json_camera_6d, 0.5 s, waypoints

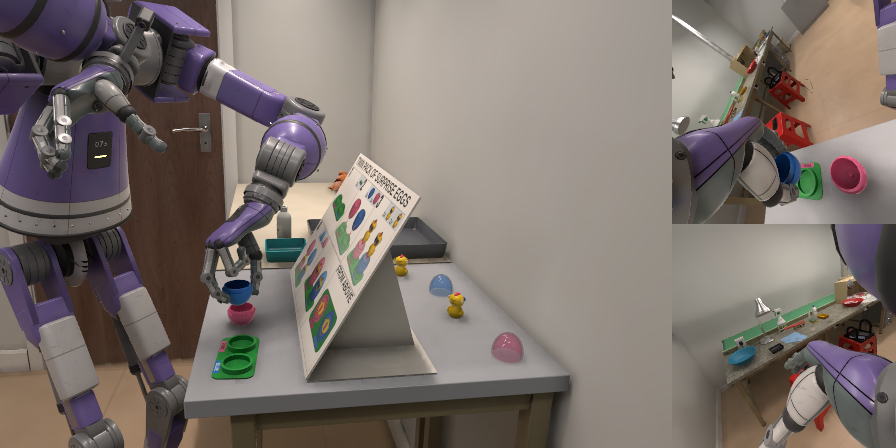R -260 -87 590, 57 78 -26, -63 20 -75, 96, tips 15 -12 123, 21 106 124, 4 106 125, -13 107 122. L -155 106 805, 16 99 3, 82 -15 56, 36, tips 15 -21 124, 23 -73 125, 7 -72 125, -10 -43 56. Base. Camera 408, 1 -96 -27
{"right": {"position": [-0.260, -0.087, 0.590], "rotation": [0.532, -0.592, -0.605, -0.627, 0.205, -0.752], "gripper": 0.096, "thumb": [0.015, -0.012, 0.123], "index": [0.021, 0.106, 0.124], "middle": [0.004, 0.106, 0.125], "ring": [-0.013, 0.107, 0.122]}, "left": {"position": [-0.155, 0.106, 0.805], "rotation": [-0.556, 0.066, 0.828, 0.816, -0.146, 0.560], "gripper": 0.036, "thumb": [0.015, -0.021, 0.124], "index": [0.023, -0.073, 0.125], "middle": [0.007, -0.072, 0.125], "ring": [-0.010, -0.043, 0.056]}, "base": [0.000, 0.000, 0.000]}

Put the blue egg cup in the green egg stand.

{"right": {"position": [-0.260, -0.087, 0.590], "rotation": [0.532, -0.592, -0.605, -0.626, 0.206, -0.752], "gripper": 0.096, "thumb": [0.015, -0.012, 0.123], "index": [0.021, 0.106, 0.124], "middle": [0.004, 0.106, 0.125], "ring": [-0.013, 0.107, 0.122]}, "left": {"position": [-0.144, 0.150, 0.729], "rotation": [-0.470, 0.055, 0.881, 0.872, -0.123, 0.473], "gripper": 0.022, "thumb": [0.016, -0.034, 0.122], "index": [0.023, -0.066, 0.124], "middle": [0.006, -0.066, 0.124], "ring": [-0.010, -0.043, 0.056]}, "base": [0.000, 0.000, 0.000]}
